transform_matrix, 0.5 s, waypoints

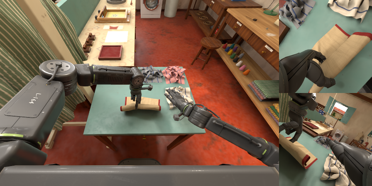R 431 -168 897, 23 29 -93, 96 8 26, 24, tips 47 87 63, 22 120 81, 4 127 89, -14 121 82, -34 104 70. L 441 13 865, -68 11 -72, -71 12 69, 53, tips 13 -7 104, 20 -72 105, 5 -72 105, -9 -36 47, -18 -35 43. Base. Head 0 54. Camera 126 -2 1440, 58 0 -82, 0 -100 0
right matrix: -0.151 0.962 0.226 0.431 0.953 0.081 0.293 -0.168 0.263 0.259 -0.929 0.897; gripper: 0.024; thumb: 0.047 0.087 0.063; index: 0.022 0.120 0.081; middle: 0.004 0.127 0.089; ring: -0.014 0.121 0.082; little: -0.034 0.104 0.070
left matrix: -0.158 -0.714 -0.682 0.441 -0.987 0.115 0.108 0.013 0.002 0.691 -0.723 0.865; gripper: 0.053; thumb: 0.013 -0.007 0.104; index: 0.020 -0.072 0.105; middle: 0.005 -0.072 0.105; ring: -0.009 -0.036 0.047; little: -0.018 -0.035 0.043
base: 0.000 0.000 0.000
head: 0.000 0.950

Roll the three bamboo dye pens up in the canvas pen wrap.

right matrix: -0.151 0.962 0.226 0.431 0.953 0.081 0.293 -0.168 0.264 0.259 -0.929 0.897; gripper: 0.025; thumb: 0.046 0.087 0.063; index: 0.022 0.121 0.081; middle: 0.004 0.129 0.085; ring: -0.015 0.121 0.082; little: -0.033 0.104 0.070
left matrix: -0.139 -0.570 -0.810 0.451 -0.990 0.081 0.113 0.011 0.001 0.818 -0.576 0.857; gripper: 0.039; thumb: 0.013 -0.020 0.104; index: 0.019 -0.066 0.105; middle: 0.005 -0.065 0.104; little: -0.018 -0.034 0.043
head: 0.002 0.950
